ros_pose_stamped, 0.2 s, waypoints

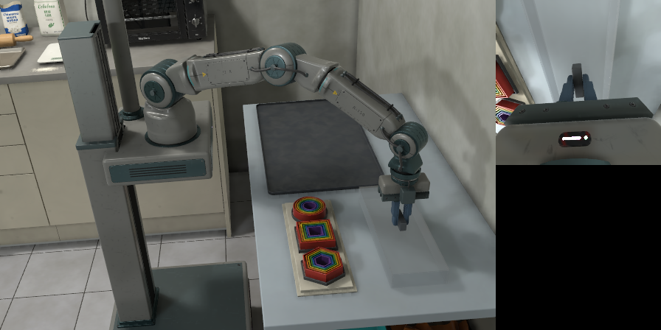R 636 -387 58, -1 0 -100, 100 0 -1, 15. Base. Camera 255 -1524 949, 1 85 -52, 100 -5 -6
pose: {position: {x: 0.6358, y: -0.3873, z: 0.0585}, orientation: {x: -0.709, y: -0.706, z: 0.004, w: 0.001}}
gripper: {position: 0.0155}
base: {forward: 0.0000, left: 0.0000, turn_left: 0.000}

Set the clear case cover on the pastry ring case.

pose: {position: {x: 0.6339, y: -0.3873, z: 0.0990}, orientation: {x: -0.705, y: -0.709, z: 0.004, w: -0.001}}
gripper: {position: 0.0097}
base: {forward: 0.0000, left: 0.0000, turn_left: -0.001}
